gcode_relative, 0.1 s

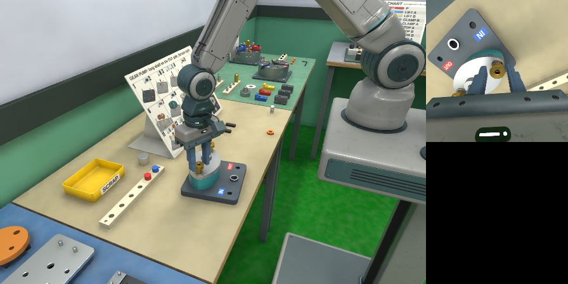R 463 274 101, 0 0 -100, 43 90 0, 35. Base. Camera 177 831 550, 34 -78 -52, -92 -40 0

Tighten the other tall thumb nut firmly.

G91 G1 X-0.2 Y0.6 Z0.1 A0.0 B0.0 C12.4 S34.7
